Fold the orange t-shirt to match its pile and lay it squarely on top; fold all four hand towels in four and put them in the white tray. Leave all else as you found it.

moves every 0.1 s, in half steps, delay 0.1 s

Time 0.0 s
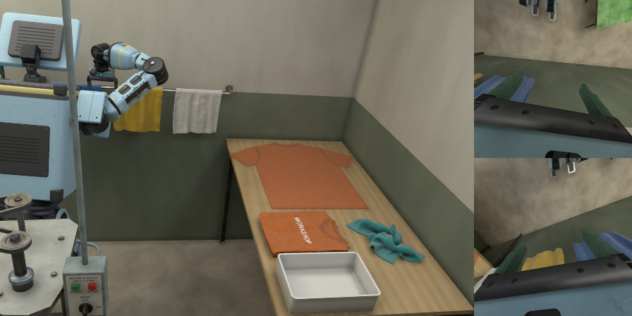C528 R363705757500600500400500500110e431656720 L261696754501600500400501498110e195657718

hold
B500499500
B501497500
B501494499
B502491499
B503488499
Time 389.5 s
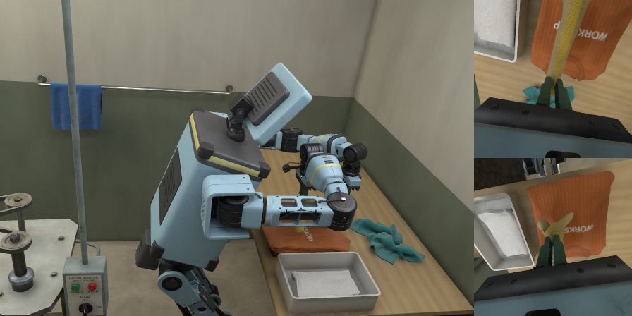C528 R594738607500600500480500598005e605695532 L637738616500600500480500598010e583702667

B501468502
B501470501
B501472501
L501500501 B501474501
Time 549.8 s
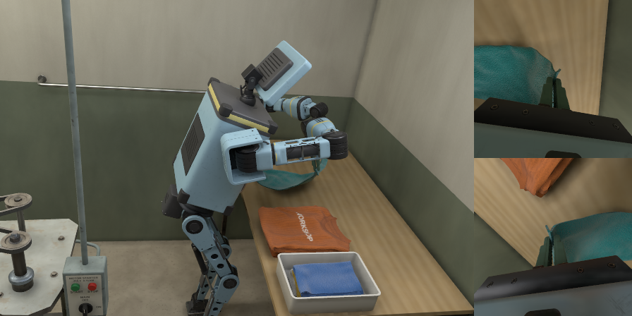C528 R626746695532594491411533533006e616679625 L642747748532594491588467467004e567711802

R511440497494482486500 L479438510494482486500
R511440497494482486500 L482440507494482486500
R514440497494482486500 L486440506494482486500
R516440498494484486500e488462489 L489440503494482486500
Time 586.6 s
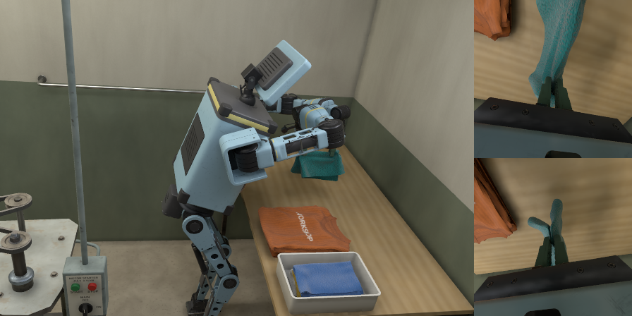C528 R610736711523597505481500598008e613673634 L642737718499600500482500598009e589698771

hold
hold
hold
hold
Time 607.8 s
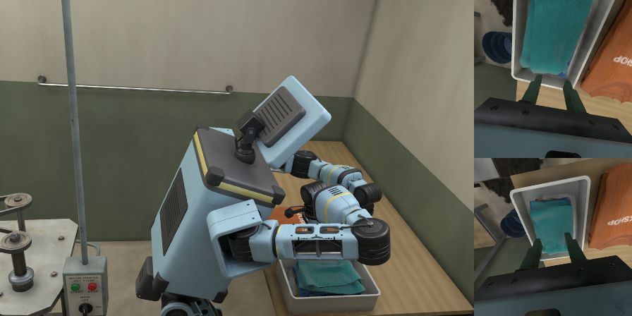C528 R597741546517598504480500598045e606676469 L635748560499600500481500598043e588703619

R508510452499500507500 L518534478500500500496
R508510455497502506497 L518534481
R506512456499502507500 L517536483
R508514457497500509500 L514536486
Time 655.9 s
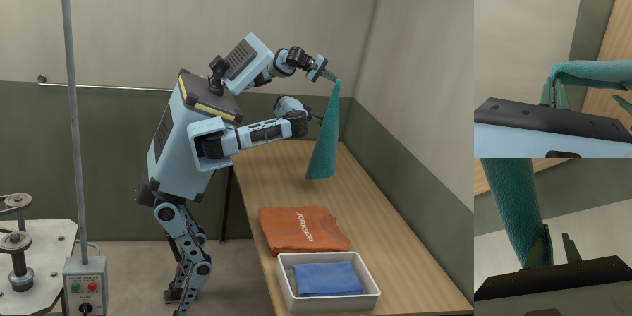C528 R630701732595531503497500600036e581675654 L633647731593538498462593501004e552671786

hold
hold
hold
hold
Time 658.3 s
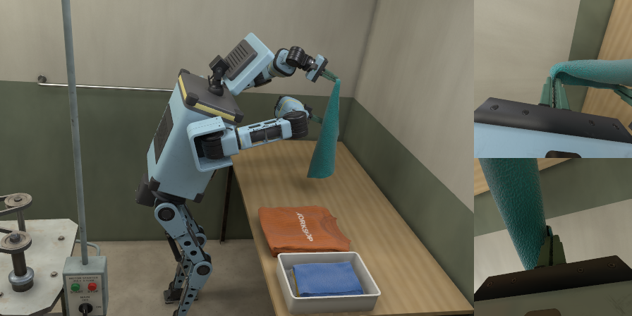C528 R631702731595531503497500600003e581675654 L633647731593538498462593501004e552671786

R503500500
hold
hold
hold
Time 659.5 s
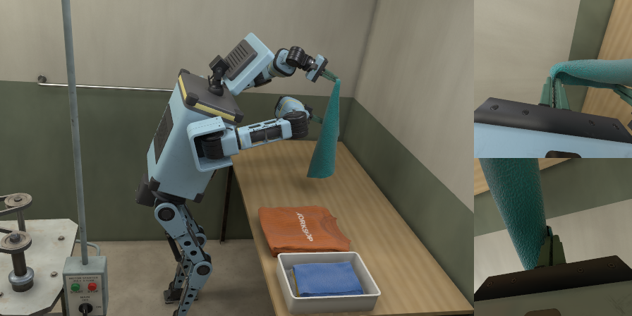C528 R632702731595531503497500600003e581675653 L633647731593538498462593501004e552671786

hold
hold
R496498499 L503500500
R491496497497500500500 L506500503
R487494496494498500500 L510500504
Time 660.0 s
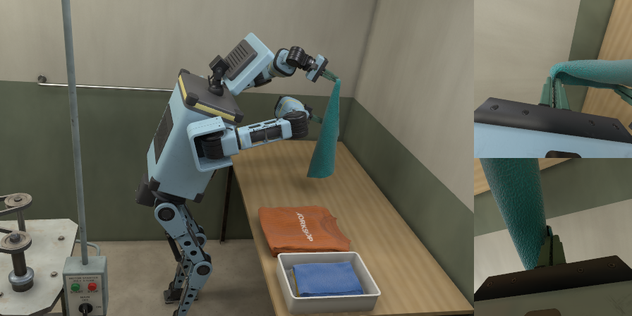C528 R631701731595532502497501600003e581675653 L634647731593538498462593501004e552671786

R483492497494498500500 L511500505
R482490496493498499500 L514500505
R482490496493496499500e496482496 L514500505
R483488495492496500500 L516502507e499498501
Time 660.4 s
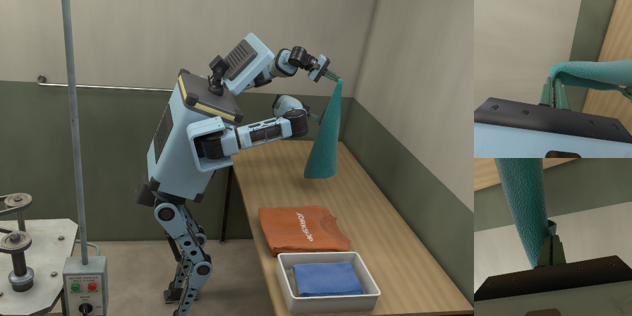C528 R627699730595531503495506600003e580672652 L637648732592538498462592501004e552671785

R484486496492496500500 L516502510
R486486497490496499500 L516498510
R489488497490496499500 L516502510
R491486497492496500500 L516502510
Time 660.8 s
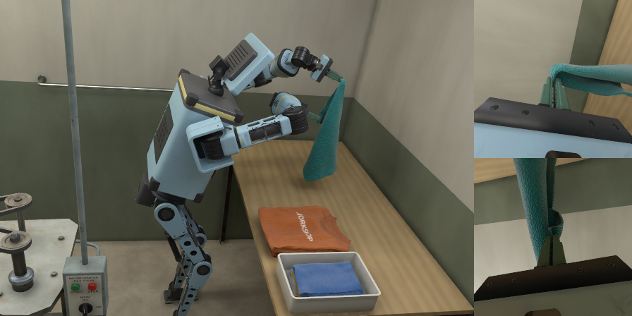C528 R624696730595531504492513599003e579669652 L640648734592538498462592501004e552671785

R494486497492496500500 L516502510
R497486497487496499500 L517502511
R501486496486494497500 L517502511500498500500
R503486491483492497500 L517504511
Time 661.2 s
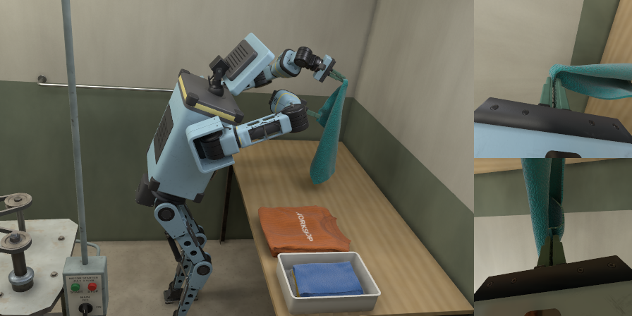C528 R623693729595531505488521597003e579666650 L644648737592538499462592501004e552672785

R507486487479490499500 L516504512499498499500
R508486486479490499500 L516504515
R510486481479490499500 L516504515500498500500
R511486477479490499500e494478469 L516504515
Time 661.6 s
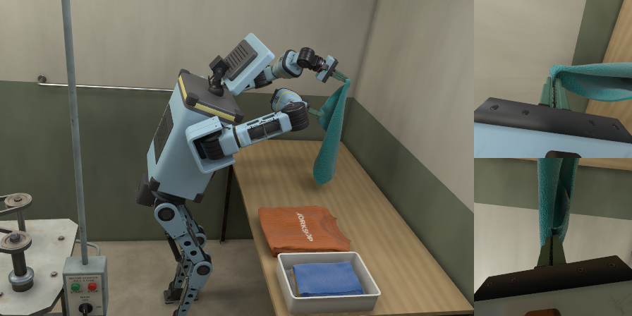C528 R625690726595531507482536592003e578663646 L647650740593538500462593500004e553673785

R512484476479490499500e491474469 L516504515500498500500
R514484477479490499500e494482469 L516504515
R514486477477490498500e497490472 L516508515500498500500
R517482477479490496500e494486472 L514504517
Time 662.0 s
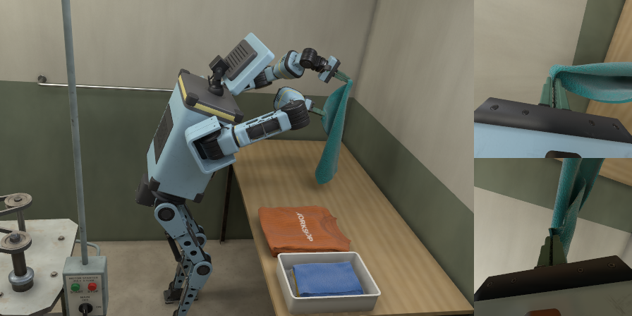C528 R628687721595531509475550583003e577659639 L651651743593538501462593500004e553673785

R518480478480490498500e491482472 L514506517500498500500
R518482481477490498500 L514508517
R521480481474488498500 L513506515499498499500
R527478481473488499500 L513508515499496499500
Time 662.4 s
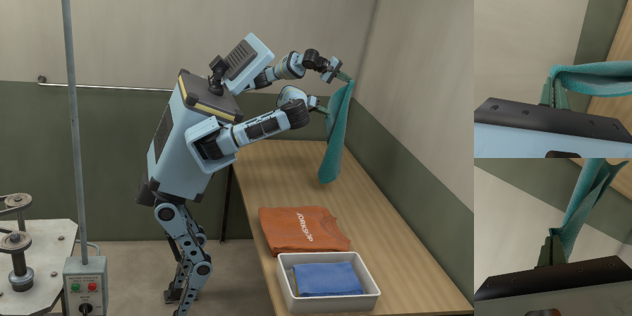C528 R632683716594531512470564571003e575656634 L654652746593538502462593499004e553674785

R532476481474488498500 L513508515
R536476482474488498500 L513510515
R539476485474488498500 L512510517499498501500
R541474487474488498500 L512510517
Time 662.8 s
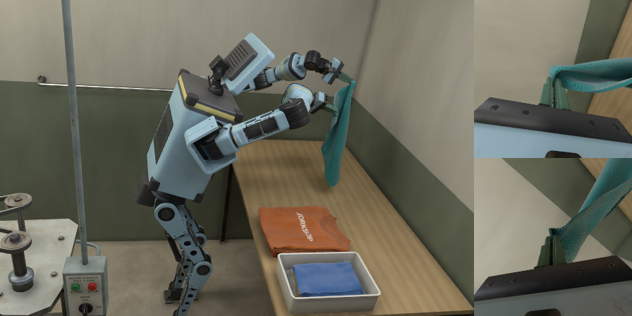C528 R640677712594533514465577554003e573654629 L656654750592538503462593499004e553675785

R542476488474488498500 L512510514500498500500
R541476489474488498500e491488494 L512510514
R541478492474488498500e493488502 L512510514500498500500
R538480495477488498500 L512510514
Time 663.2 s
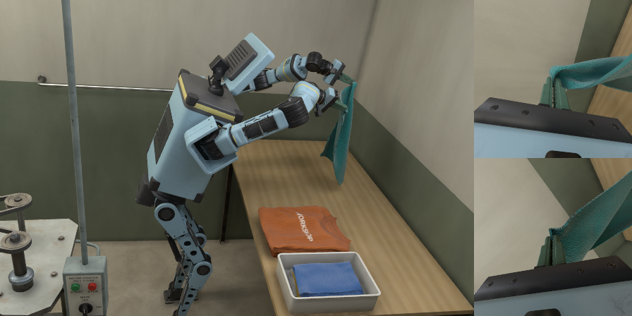C528 R649672710593534516462586535003e572652629 L659657753592538504462592498004e554676786

R537484497479490499500 L510512513500498500500
R538486498482492499500 L512514511
R537482499483492497500 L510510513499498499500
R537484499484492499500 L509508511
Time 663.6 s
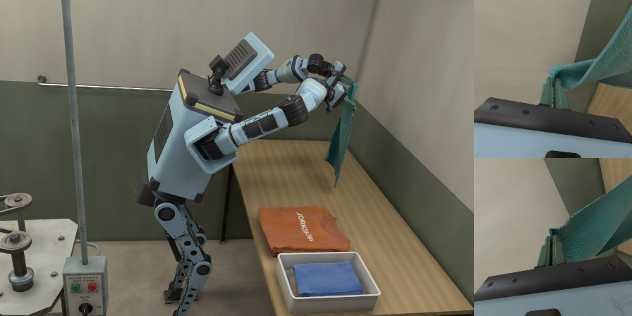C528 R657668709592536517461590520003e572652631 L661659756592538505462593498004e554678786

R537486499484492499500 L509510511500498500500
R535486501484492499500 L510510510
R537488502484492499500 L509512508500498500500
R537488502486494497500 L507512510
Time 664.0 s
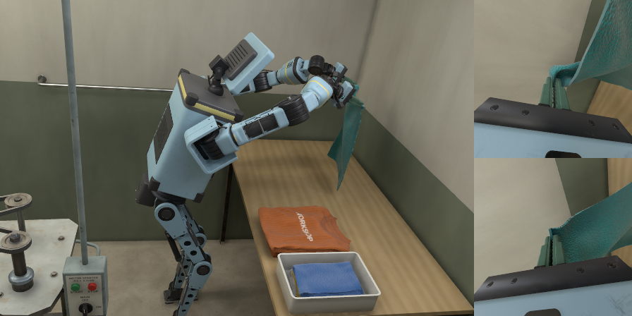C528 R665666709591537518461592507003e573653635 L663661758592538507462593498004e554679786

R535488504486494497500 L507512510500498500500
R531490505486494497500 L509510508
R527492504489494497500 L506508506500498500500e499498501
R523494502490496499500 L504506504
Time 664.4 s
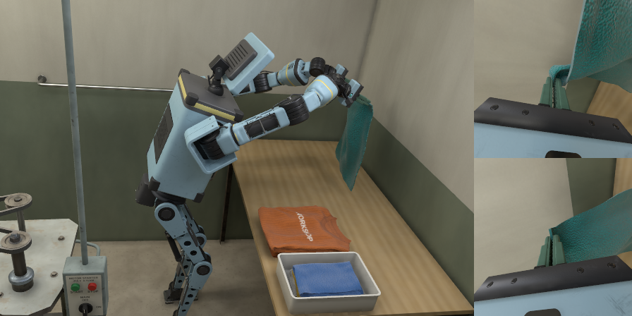C528 R672664710591538518462593496003e574655640 L665664760592538508462593497004e554680786

R516496504493496499500 L503504503
hold
R503500500
hold
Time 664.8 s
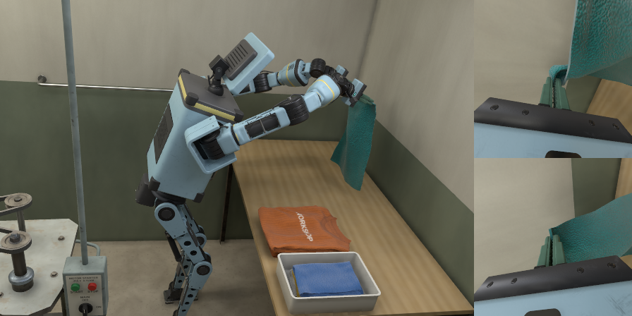C528 R674663710591538518463593493003e575656642 L665665760592538508462593497004e554680786

hold
hold
hold
hold
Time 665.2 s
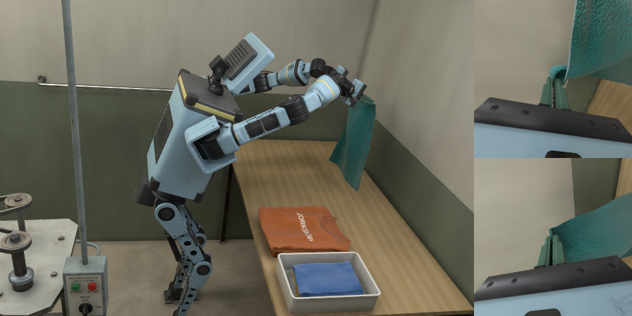C528 R674663710591538518463593493003e575656642 L665665760592538508462593497004e554680786

hold
hold
hold
hold
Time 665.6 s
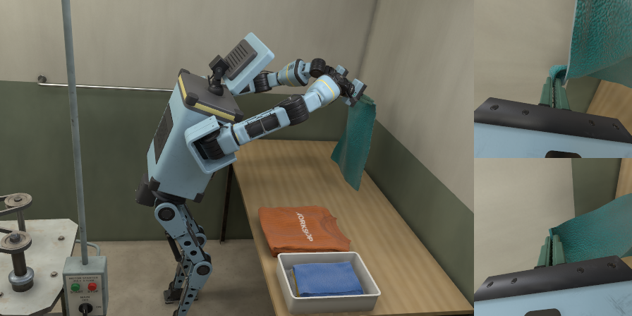C528 R674663710591538518463593493003e575656642 L665665760592538508462593497004e554680786

hold
hold
hold
hold
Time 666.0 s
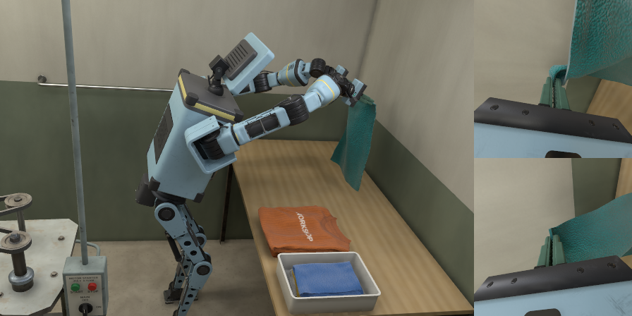C528 R674663710591538518463593493003e575656642 L665665760592538508462593497004e554680786

hold
hold
hold
hold
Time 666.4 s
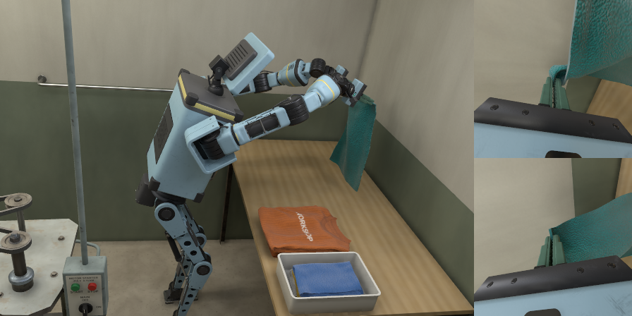C528 R674663710591538518463593493003e575656642 L665665760592538508462593497004e554680786

hold
hold
hold
hold
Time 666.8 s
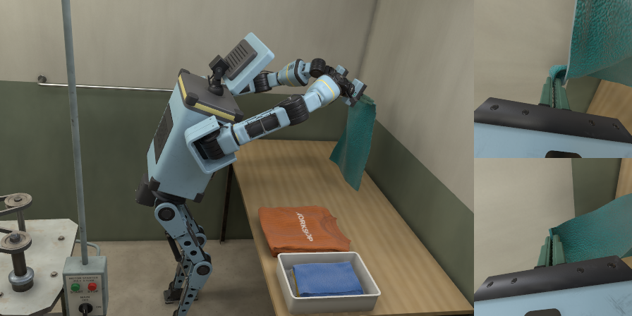C528 R674663710591538518463593493003e575656642 L665665760592538508462593497004e554680786

hold
hold
hold
hold
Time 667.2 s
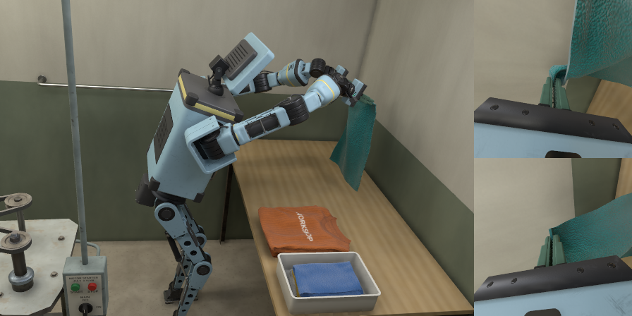C528 R674663710591538518463593493003e575656642 L665665760592538508462593497004e554680786

hold
hold
hold
hold
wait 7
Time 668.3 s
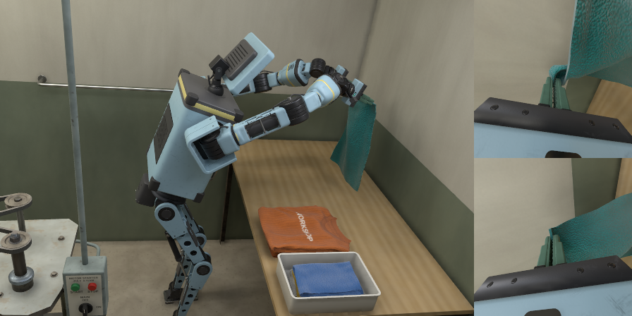C528 R674663710591538518463593493003e575656642 L665665760592538508462593497004e554680786

hold
hold
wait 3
R506508500499500501500 L506506503499498501500
R511516503 L513514504499496501500
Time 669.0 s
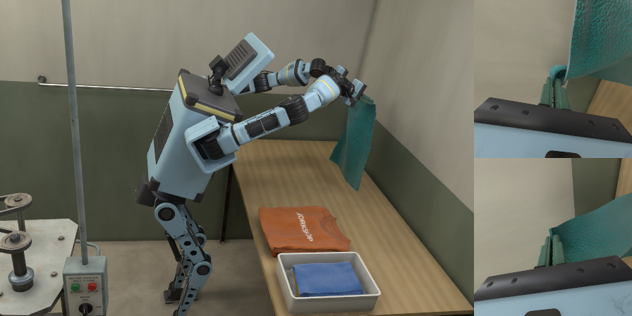C528 R674663710591538518463593493003e575656643 L665665760592538508462593497004e554680785

R516524504e503506514 L518522504499494501500
R518528504500500503500e502510513 L520526505499494501500
R514530503 L516530507499492501500
R509534503500500503500 L509532506499492501500
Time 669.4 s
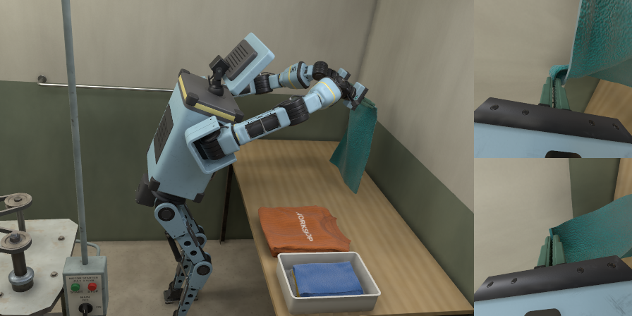C528 R678668711590540518461592493003e576659645 L669670761591539512461592495004e556681782

R504540501 L504538504500492503500
R500538500499500501500 L501538504500492503500
R489538497499500504500 L492536500496492504500
R476536493499500504500 L479536496492494506500e495518523
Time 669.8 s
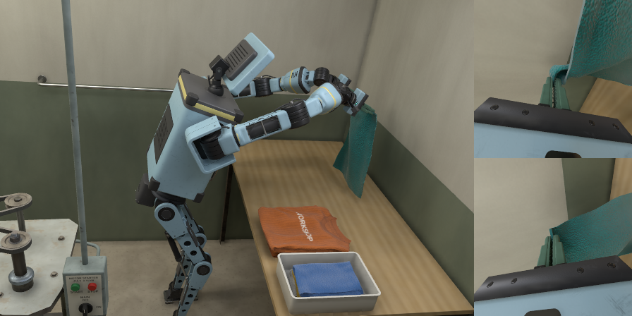C528 R678678711589542518459591492003e577662644 L669679762589542517459591491004e556685782

R459534488499500504500 L465536494490496504500e491524536
R447534488499500504500 L455538492490496504500e488526541
R445532488499500504500 L450534491490496504500
R447536488 L453538491492496506500
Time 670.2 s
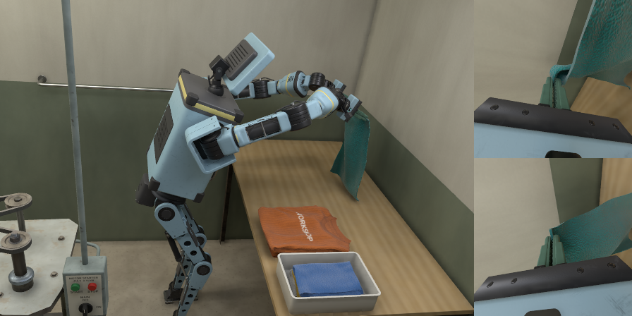C528 R669684709588544518457590492003e577659635 L662685761588544517458589485004e554691791

R452530490499500504500e492490468 L453534491492498506500
R453530488e491486475 L453530491493498504500
R452530490499500504500 L452530490493498504500
R452528490 L452530490493496504500
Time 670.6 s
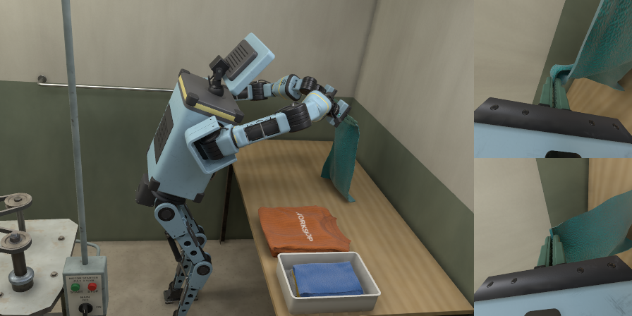C528 R658691707587546517455589491003e575657628 L652692759586548517456587479004e552696797

R452532490 L453534491
R455532489500500503500 L455534492496498504500e488516521
R457534489499500504500 L456536494494498506500
R459534491499500504500 L457536492497500506500e490530513
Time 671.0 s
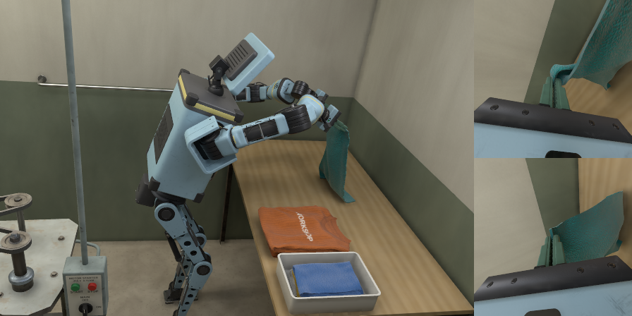C528 R648698705586547517453588491003e575657624 L641699757585550517454585475004e549701802

R460538492499500504500 L459538491497500506500e494544506
R460538492499500504500 L462536491497500506500e494550500
R460538492499500504500 L462538494499498504500e493550499
R460536492499500504500 L460538492499498504500e490540502
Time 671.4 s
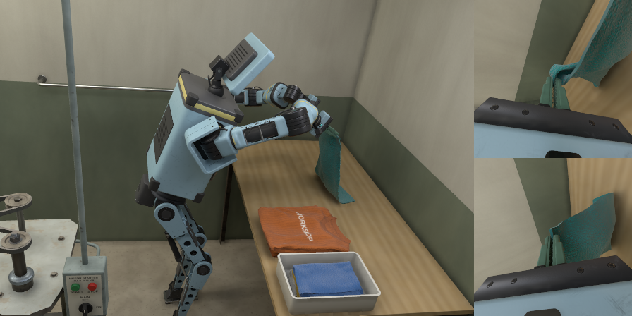C528 R639706703585550517451587490003e575659621 L633707755583554516451583474004e547711803

R462540491499500504500 L462540494499500507500e489542500
R462538491499500504500 L463538492497500506500e489546497
R462542491 L463542492497500506500e489542500
R463540492499500504500 L463540492499498504500e487530504
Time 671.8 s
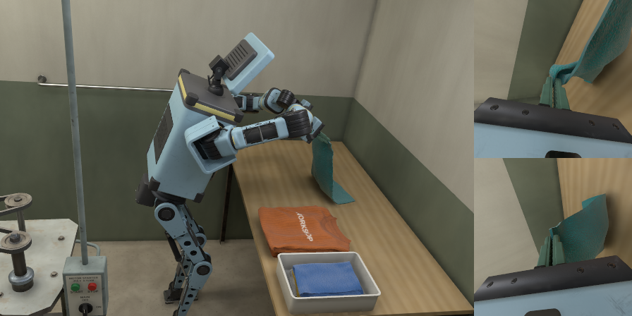C528 R631714701583552517449585490003e576661620 L624716753581557515448581473004e544720803

R463538492 L462538494499498504500
R466534492500500503500 L465536494499500504500
R477524495500500503500 L479526496499500504500
R493508499500500503500
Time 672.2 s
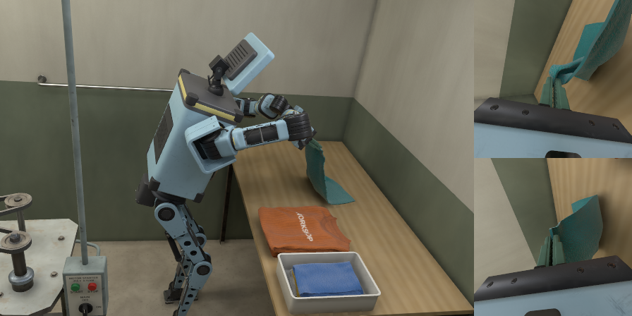C528 R623723700582554517447584489003e577663619 L616724752579559515446579472004e542725804

hold
L500500500
hold
R497502500 L497502500
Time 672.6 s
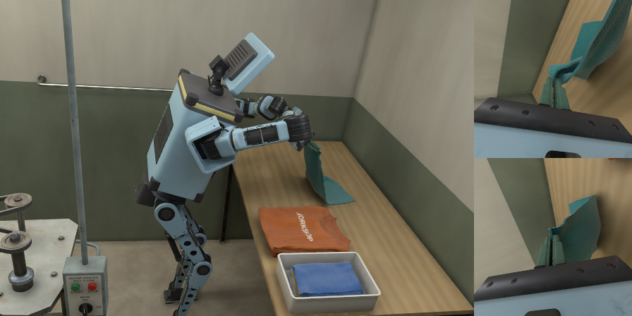C528 R623723700582555517446584489003e577663619 L616724752579560515446579472004e542725804

R483514497499500501500e500498506 L484516496500500503500
R467530494499500504500e503504503 L470532493497500506500
R462536491499500504500e506512503 L462538494497500506500
R462538491499500504500e506514503 L462538494499500507500e484532499
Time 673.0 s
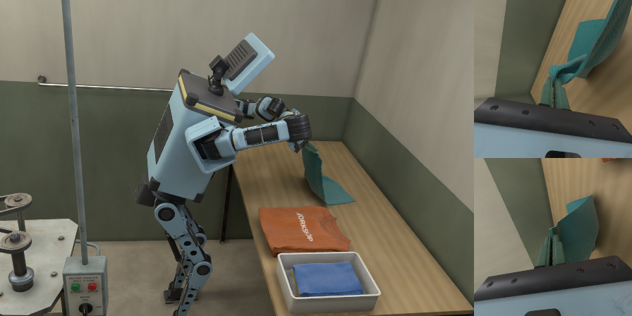C528 R619727699581556516445583489003e577665620 L612728751577562515444577471004e540728805

R463540492500500506500e506514506 L462538494499500507500e483544492
R463538492499500507500 L463538492497498506500e481542490
R463536492 L463538492499498504500e479542490
R463538492499500504500 L463538492499500507500e479544488
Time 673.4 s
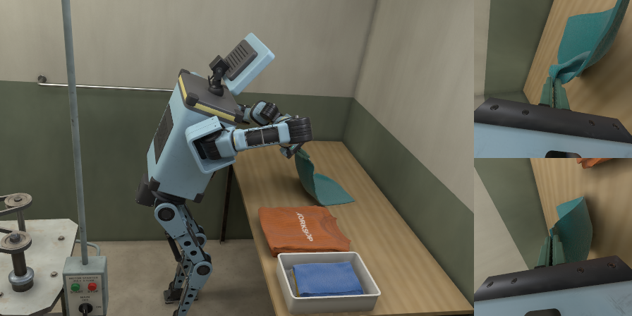C528 R610735697579559516442580488003e579667622 L604737749575565515441575470004e535737803

R462540491499500507500 L462540494499500507500e477542489
R463538492499500507500 L463538492497500506500e474542489
R463538492 L463538492497498506500e471546484
R463538492499500504500 L463538492497498506500e469550481
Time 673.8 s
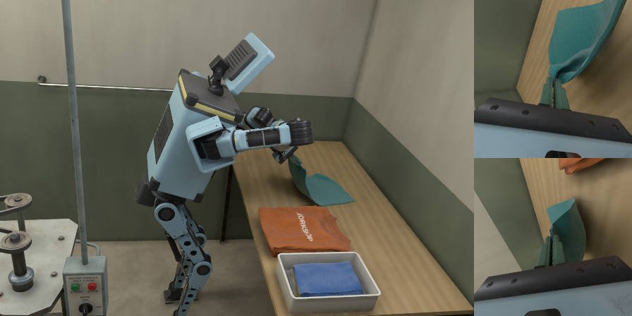C528 R602744696577562516439578488003e581672624 L595745748572568514438572469004e530747801

R463536492500500506500 L465536494499500504500e466548481
R463538492499500507500 L465538494500500506500e463548478
R463538492499500507500 L463538492499498507500e461546477
R463538492 L463538492497498506500e459544477
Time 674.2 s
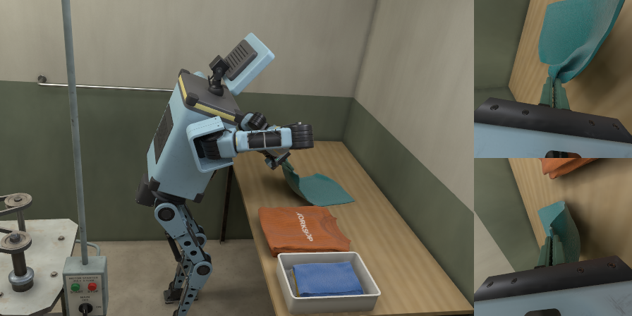C528 R594752694574565515436576487003e583677627 L587753746569571513435569468004e522757796

R462540491499500504500 L463540492497500506500e454544478
R462538494499500507500 L463540492499500507500e451542475
R462536494499500507500 L465538494499498507500e451538473
R463538492499500507500 L465538494497498506500e449536475
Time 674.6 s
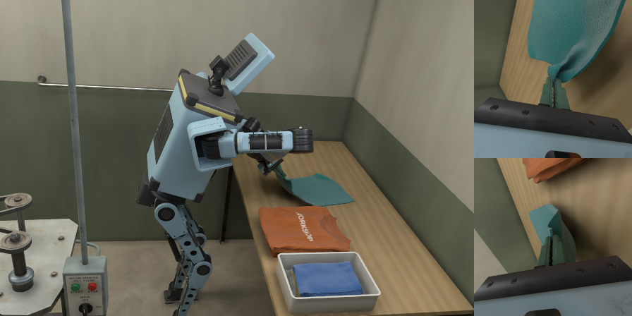C528 R586760693571568515433573487003e584684631 L579762744565575513432565467004e511766791

R463540492499500507500 L463540492497500506500e446536476
R463538492 L463536492499500507500e444532474
R463538492499500504500 L465536494499498507500e443528473
R463538492499500507500 L465538494499498507500e440526473
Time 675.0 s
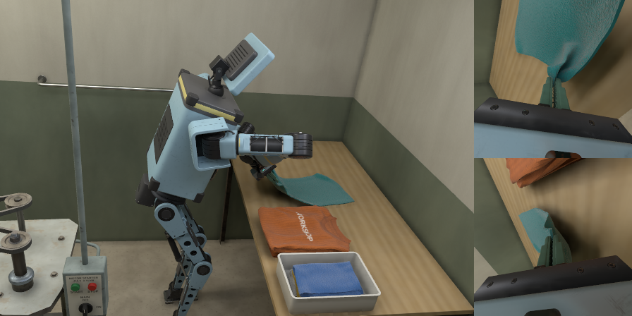C528 R578769691569571514430570486003e585692635 L571770743562578512429561466004e499773786

R463538492499500507500 L463540492499498507500e440524473
R463538492499500507500 L465538494499500507500e440520473
R463538492499500507500 L465538494497500509500e440518473
R465536494499500504500 L466536492497500509500e440514470
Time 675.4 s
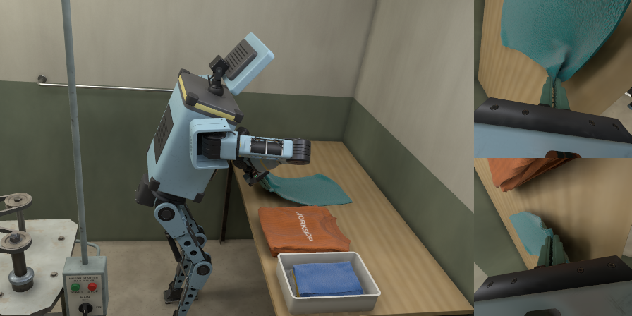C528 R570778689565575513427567486003e585700639 L563779741557581511426557465004e486777780

R467532494499500504500 L470532493499500507500e447510471
R474526495499500504500 L473528496499500507500e460506484
R480522495499500504500 L479522496
R484516496 L486516497500500503500
